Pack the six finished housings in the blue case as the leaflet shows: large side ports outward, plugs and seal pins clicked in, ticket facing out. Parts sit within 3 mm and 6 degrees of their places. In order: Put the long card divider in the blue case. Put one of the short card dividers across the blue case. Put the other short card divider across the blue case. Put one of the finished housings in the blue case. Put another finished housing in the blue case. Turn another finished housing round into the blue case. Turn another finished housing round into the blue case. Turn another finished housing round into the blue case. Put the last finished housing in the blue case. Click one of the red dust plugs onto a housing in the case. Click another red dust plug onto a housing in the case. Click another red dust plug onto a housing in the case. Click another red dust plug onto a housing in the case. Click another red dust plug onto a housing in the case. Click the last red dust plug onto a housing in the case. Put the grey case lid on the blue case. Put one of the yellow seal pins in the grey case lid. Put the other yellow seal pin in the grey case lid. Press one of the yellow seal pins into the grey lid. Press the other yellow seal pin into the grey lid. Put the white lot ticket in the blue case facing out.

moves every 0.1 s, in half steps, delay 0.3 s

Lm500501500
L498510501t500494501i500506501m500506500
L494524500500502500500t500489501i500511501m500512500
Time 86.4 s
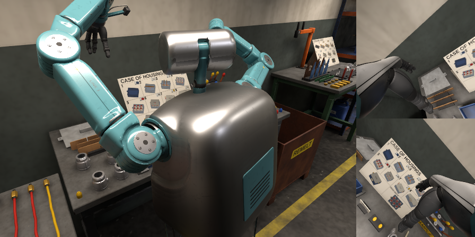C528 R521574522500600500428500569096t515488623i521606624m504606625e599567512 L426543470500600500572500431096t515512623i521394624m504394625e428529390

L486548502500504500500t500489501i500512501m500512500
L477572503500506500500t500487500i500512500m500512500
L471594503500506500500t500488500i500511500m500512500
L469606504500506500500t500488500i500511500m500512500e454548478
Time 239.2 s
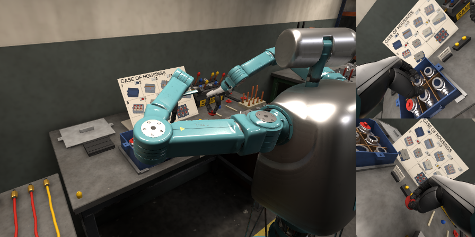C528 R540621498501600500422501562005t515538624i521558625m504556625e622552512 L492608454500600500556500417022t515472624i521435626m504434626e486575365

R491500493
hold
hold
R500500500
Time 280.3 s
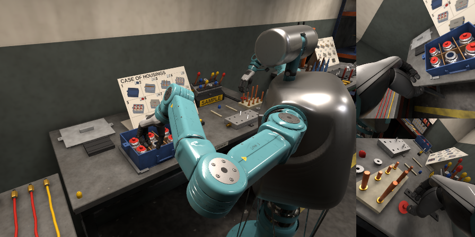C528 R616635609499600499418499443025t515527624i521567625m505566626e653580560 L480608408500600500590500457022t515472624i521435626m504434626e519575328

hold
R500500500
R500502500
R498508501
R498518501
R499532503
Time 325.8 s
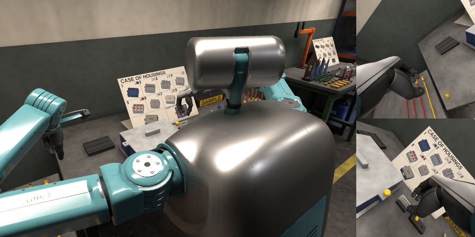C528 R512619496500600500422500563025t515527624i522567625m504567625e604576476 L409603390501600500572500431026t515474624i521433625m504433625e417575303

R534546551500478500500
R518540529500486500500
R506532510
R501518502
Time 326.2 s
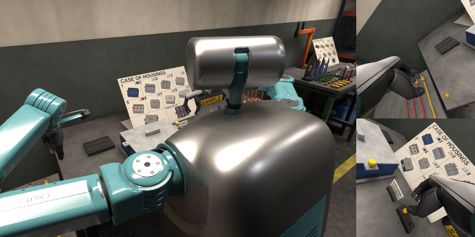C528 R521628510500600499411501545025t515527624i522567625m504567626e610581474 L409603390501600500572499431026t515474624i521433625m504433625e417575303

hold
hold
hold
R499508498503500501500
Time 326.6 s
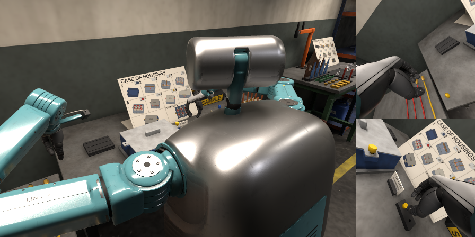C528 R522632511500600499410501543025t515527624i522567625m504567626e610583474 L409603390501600500572499431026t515474624i521433625m504433625e417575303

R499520498
R502534499
R501542502500502500500t500503500i499498500m500497500
R500538500t500505500i499496500m500494500
R500526500i500496500
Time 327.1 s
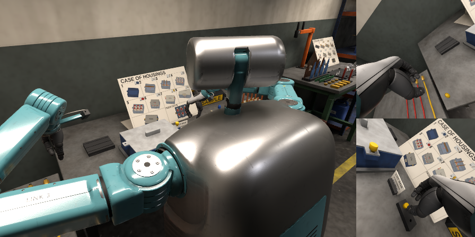C528 R522634511500600501410499543025t515527624i522567625m504567626e611584474 L409603390501600500572499431026t515474624i521433625m504433625e417575303

R500514500t500504500i500496500m500494500
Rt500504500i500495500m500494500
Rm500494500
Rt500504500i500495500m500494499
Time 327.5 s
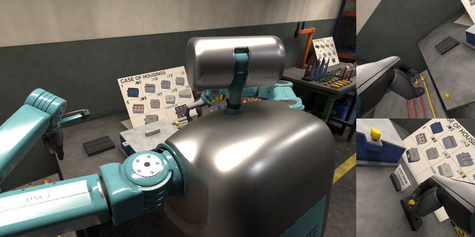C528 R522641511500600500410500544017t515531624i521563625m504562626e610586474 L409603390501600500572499431026t515474624i521433625m504433625e417575303

Rt500499500i501500500m500494500
Rt500504499i500498499m501499499
Rt501509497i500495498m501498498
Rt501514496i499493498
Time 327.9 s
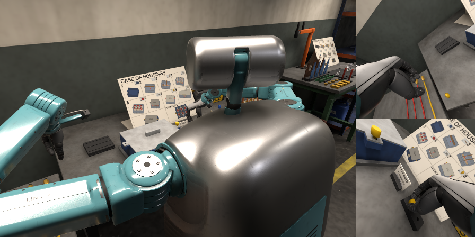C528 R522642511500600501410500544010t515533625i521560626m504556626e610586474 L409603390501600500572499431026t515474624i521433625m504433625e417575303

Rt501510497i499495498
Rm500497499
Rt500508498i500494498m500496499
R500492500
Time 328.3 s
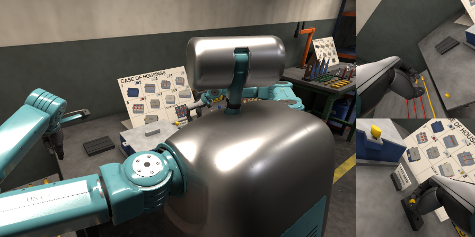C528 R522642511500600501410500544008t516534624i521559625m504556625e610586474 L409603390501600500572499431026t515474624i521433625m504433625e417575303

R500480500
R500464500e503482501
R500450500e503476501
R493438492t500510497
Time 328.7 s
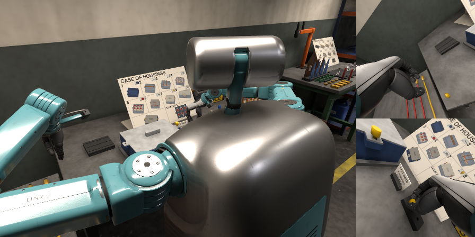C528 R522641511500600500410500544008t515534624i521559625m504556626e610586474 L409603390501600500572499431026t515474624i521433625m504433625e417575303

R476430478
R457436459
R440450442
R427464433i499494498
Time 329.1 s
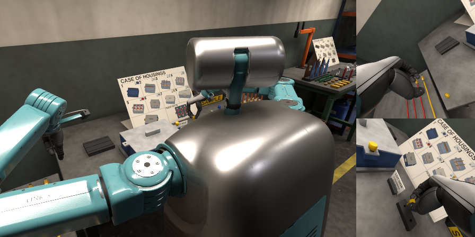C528 R521631511500600501410499544008t515534624i522559625m504556626e611582474 L409603390501600500572499431026t515474624i521433625m504433625e417575303

R424472430t500511497i499493498m500496498e439480514
R423476428t501512496e434478512
R423478428i499492498e428482510
R422482426i499492497e425484507
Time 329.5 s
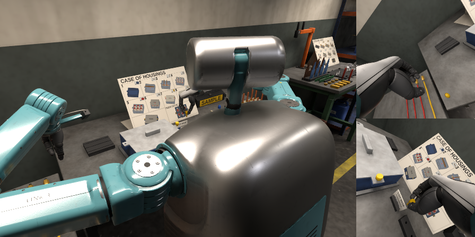C528 R510620500500600501410500544008t515534624i522559625m504556626e603578477 L409603390501600500572499431026t515474624i521433625m504433625e417575303

R423484428
R423484428
R423486428t500510497i500493498
R422488426t500508497i500495498m501497498
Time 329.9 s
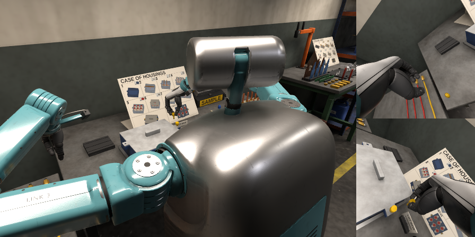C528 R494616484500600500410500544007t515535624i521559626m504556626e588574479 L409603390501600500572499431026t515474624i521433625m504433625e417575303

R422490426e414482481
R422492426t500508498
R422494426m500497499
R422498426
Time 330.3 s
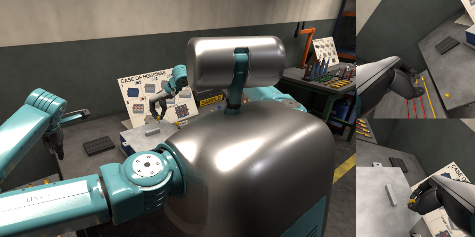C528 R478613469500600500410500544008t515535624i521559625m504556625e570572477 L409603390501600500572499431026t515474624i521433625m504433625e417575303

R422502426501498502500
R426508431t500509497i499494498e420496453
R436518440t500510496i499493498m500496498
R454524456t500512496i499492498
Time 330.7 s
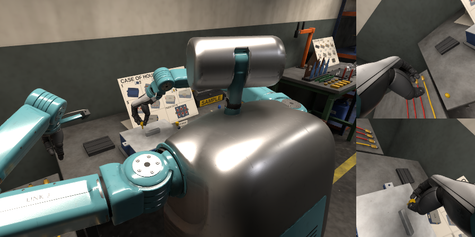C528 R461612453500600500410500544008t515534624i522559625m504556625e551569470 L409603390501600500572499431026t515474624i521433625m504433625e417575303

R476528478m501495498
R491524495
hold
hold
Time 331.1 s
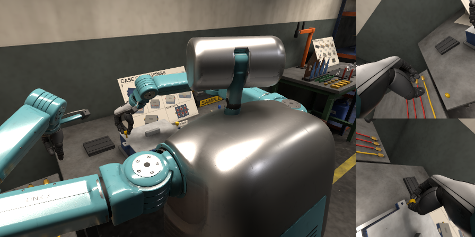C528 R447616440500600501410500543007t515535624i521559625m504556625e536571460 L408603390501600500572499431026t515474624i521433625m504433625e417575303

hold
R500506500
R498514501497500499500
R498516501
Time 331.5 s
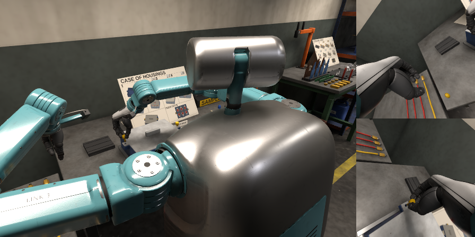C528 R447618440499600501410499543008t515535624i521559625m504556626e536572461 L409603390501600500572499431026t515474624i521433625m504433625e417575303

R500514500
R500512500
R500512500
R500508500
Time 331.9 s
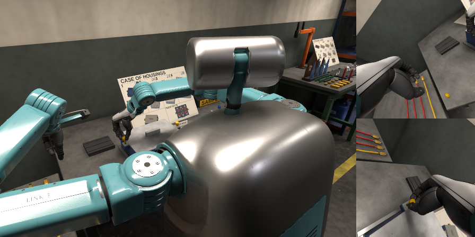C528 R447620440500600500410500543008t515535624i521559625m504556626e536573461 L408603390501600500572499431026t515474624i521433625m504433625e417575303

hold
hold
R500508500
R502512499
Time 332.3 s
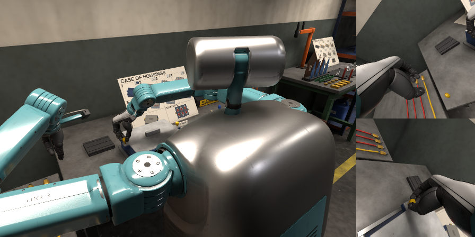C528 R447622440500600500410500543007t515535624i521559625m504556625e536574461 L409603390501600500572499431026t515474624i521433625m504433625e417575303

R502516499
R504516500
R502510499
hold
hold
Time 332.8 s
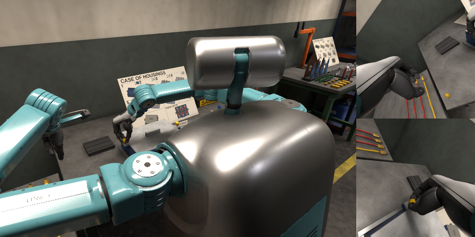C528 R447623440500600500410500543007t515535624i521559625m504556625e536575461 L409603390501600500572499431026t515474624i521433625m504433625e417575303

R502506499t500506498i500496498m500498499
R502504499t500501500i500500501m500499500
R502502499t500499500i500501500m500501500
R500498500t500498500i500502500m500502500
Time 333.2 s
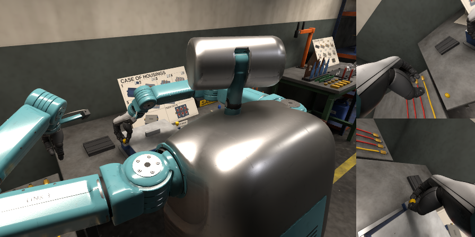C528 R447623440499600500410500543007t515535624i521559625m504555625e536575461 L409603390501600500572499431026t515474624i521433625m504433625e417575303

R500486500t500498500i500502499m500503500
R502468499t500497500i500503500m500503500
R508444499t500494500i500506500m500510500e507464501
R515436500502502499500t500495500m500508500e509454501
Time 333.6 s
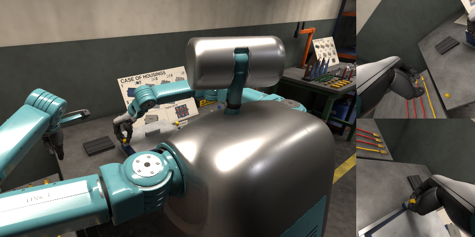C528 R447623440500600500410500543011t515532624i521561626m504557625e536575461 L409603390501600500572499431026t515474624i521433625m504433625e417575303

R515458500t500497500e510472503
R511488500
R506504500
hold
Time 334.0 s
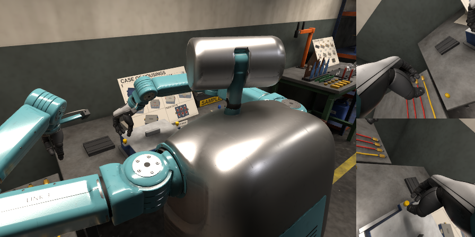C528 R449613440500600500410500543022t515528624i521565625m504565625e537569461 L409603390501600500572499431026t515474624i521433625m504433625e417575303

R500502500
hold
hold
Rt504502500i500504501m500501500
